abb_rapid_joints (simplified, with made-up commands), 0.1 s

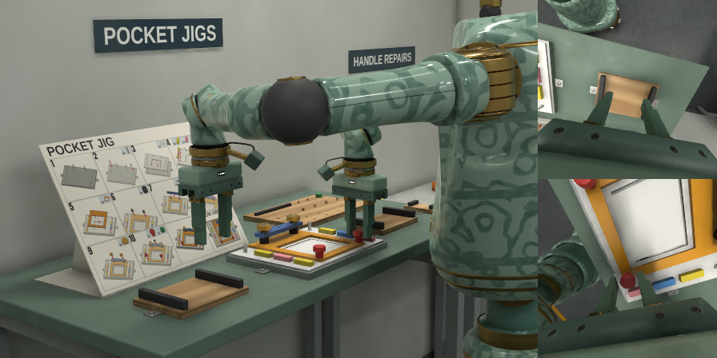R joints 82 34 -102 128 98 -98 -116, 314 -110 49, 0 0 -100, 89 -46 0, 34. L joints 91 50 -92 99 118 -103 61, 487 264 126, 0 0 -100, 35 94 0, 50. Torso joints 361. Base. Camera -39 1518 479, 31 -93 -19, -95 -32 -2
T_ROB_R: MoveAbsJ [81.8,34.5,-102.2,128.4,98.4,-98.4,-115.6], v10, fine, tool0;
T_ROB_R: g_MoveTo 33.9;
T_ROB_L: MoveAbsJ [90.9,50.2,-91.7,99.3,118.1,-102.7,60.7], v10, fine, tool0;
T_ROB_L: g_MoveTo 49.9;
Set_torso [361.1];
Set_base [0.0,0.0,0.0];

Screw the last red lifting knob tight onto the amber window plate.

T_ROB_R: MoveAbsJ [81.6,34.8,-102.0,128.5,98.2,-98.1,-115.7], v20, fine, tool0;
T_ROB_R: g_MoveTo 2.6;
T_ROB_L: MoveAbsJ [90.9,50.3,-91.7,99.4,118.1,-102.7,60.7], v10, fine, tool0;
